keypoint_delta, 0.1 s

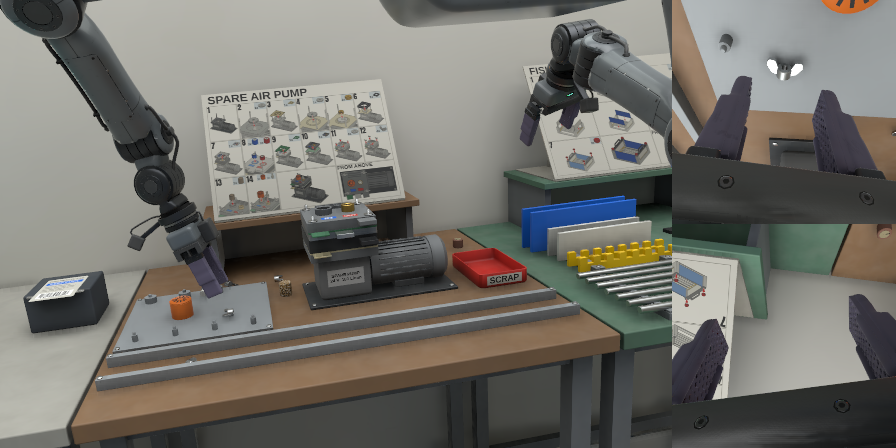R 429 133 1179, -2 79 61, -91 23 -34, 94. L -250 337 966, 33 94 2, -2 -1 100, 49. Base. Camera 1268, -2 24 97, 100 9 0

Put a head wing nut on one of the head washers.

R500500500 L499506500498501500503499500 B500500500
